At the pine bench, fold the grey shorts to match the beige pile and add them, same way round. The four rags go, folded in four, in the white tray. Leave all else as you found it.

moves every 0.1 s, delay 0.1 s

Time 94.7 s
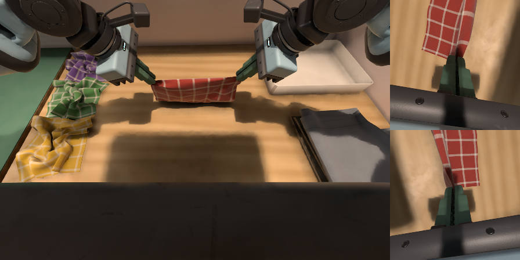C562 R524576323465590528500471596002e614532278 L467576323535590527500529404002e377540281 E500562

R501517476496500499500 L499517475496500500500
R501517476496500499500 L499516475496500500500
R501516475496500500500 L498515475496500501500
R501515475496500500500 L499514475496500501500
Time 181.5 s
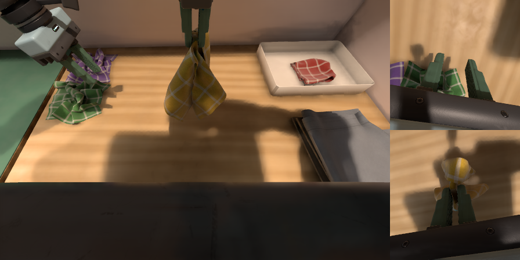C562 R495544312500597525600500500010e570508293 L428574327525597500500500400033e366538269 E500562

hold
hold
hold
hold
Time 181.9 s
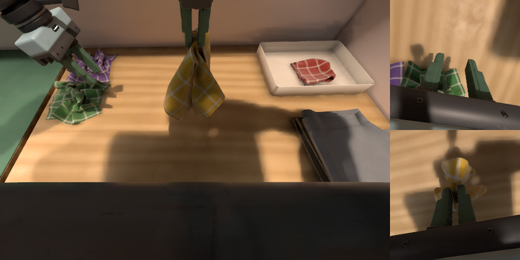C562 R496544312500597525600500500010e570508293 L428574327525597500500500400033e366538269 E500562

hold
hold
hold
hold
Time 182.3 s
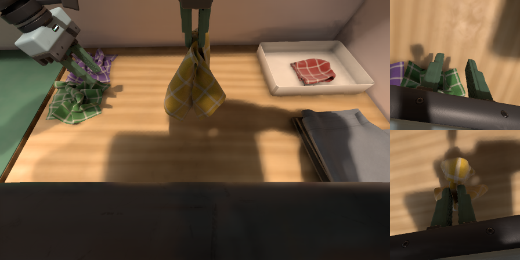C562 R496544312500597525600500500010e570508293 L428574327525597500500500400033e366538269 E500562

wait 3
R500514501497500500500
R500527503494500500500
R500532506493500500500
R500531507493500500500
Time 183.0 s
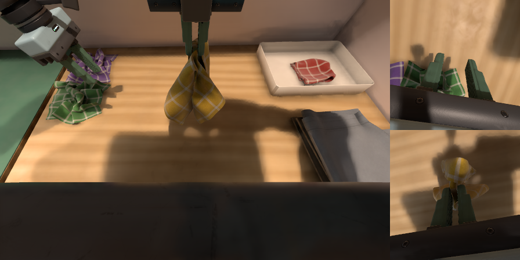C562 R495550313500598521600500500010e571512295 L428574327525597500500500400033e366538269 E500562

R500531508493500500500
R500530510493500500500e501518505
R500528514494500500500e499515504
R500526517495500501500
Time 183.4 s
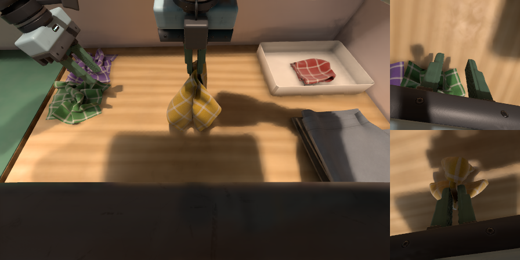C562 R496563316500600510600500500010e570521297 L428574327525597500500500400033e366538269 E500562

R500525519495500500500
R500523521496500500500
R499522522496500500500
R499521523496500500500
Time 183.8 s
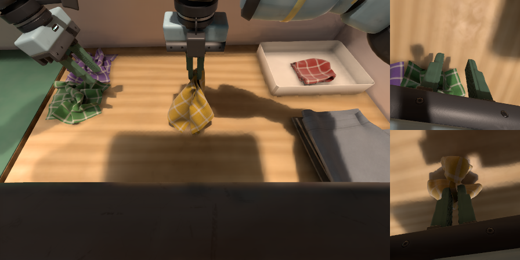C562 R496574324500600502600500500010e569528299 L428574327525597500500500400033e366538269 E500562

R500521523496500500500
R500521523496500501500
R500521523497500501500
R500521523498500500500
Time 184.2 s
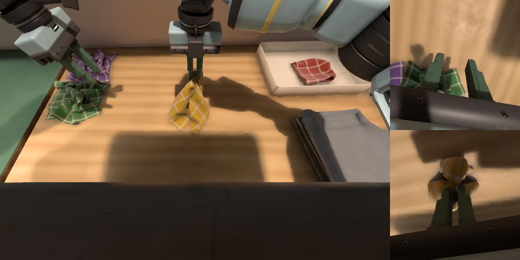C562 R496583334500600495600500500010e564534300 L428574327525597500500500400033e366538269 E500562

R499521524
R499521524499500500500
R500521524
R500520525499501500500
